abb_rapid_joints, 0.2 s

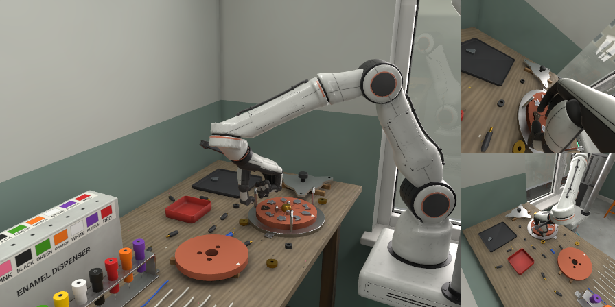R joints -28 21 95 -66 115 101, 527 109 61, -2 -6 -100, -27 -96 6, 11, tips 25 44 155, 25 89 156, 9 61 105, -14 57 94, -30 56 84. Torso joints 353. Base. Camera -32 1217 648, 48 -81 -33, -86 -50 -1
MoveAbsJ [-27.8,21.0,95.1,-66.0,114.7,101.3], vmax, fine, tool0;
g_MoveTo 10.5;
Set_thumb [24.5,43.5,154.8];
Set_index [25.1,89.3,156.2];
Set_middle [8.8,61.5,104.9];
Set_ring [-14.0,57.1,94.0];
Set_little [-29.9,55.6,84.3];
Set_torso [353.3];
Set_base [0.0,0.0,0.0];

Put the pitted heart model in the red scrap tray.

MoveAbsJ [-27.3,21.2,95.5,-65.9,114.3,101.9], vmax, fine, tool0;
Set_thumb [24.7,43.4,154.8];
Set_index [25.1,89.6,156.4];
Set_middle [8.4,61.8,104.5];
Set_ring [-14.2,57.4,93.4];
Set_little [-29.4,55.6,84.2];
Set_base [-0.2,0.0,0.0];
